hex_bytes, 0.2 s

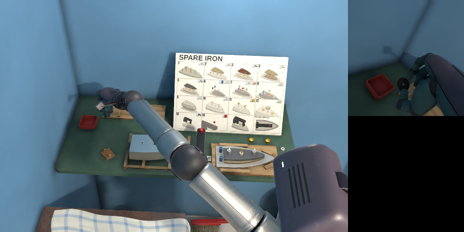R -276 1064 1210, -38 91 20, -42 -36 83, 11, tips 17 28 107, 18 64 108, 7 44 66, -10 42 59, -21 41 53. Base. Camera 2014, 0 67 74, 100 0 0

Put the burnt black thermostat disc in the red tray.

8AF8A89687388A285AEB3800800800800800800800800800800800800800800800800800800
